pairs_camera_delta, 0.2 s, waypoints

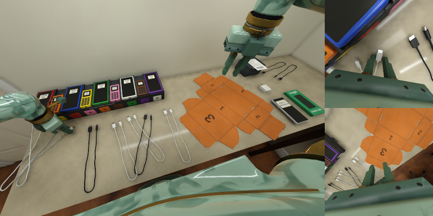R 232 -125 367, 0 56 83, 97 20 -13, 24. L -456 104 520, 0 56 83, 81 49 -33, 24. Base. Camera 1266, 0 -56 -83

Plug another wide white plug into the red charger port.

R: position x=+0 y=+0 z=+0 | L: position x=+0 y=+1 z=+2 rotation rx=+0.2 ry=+0.3 rz=+0.1 | base forward=+0 left=+0 turn_left=+0.0
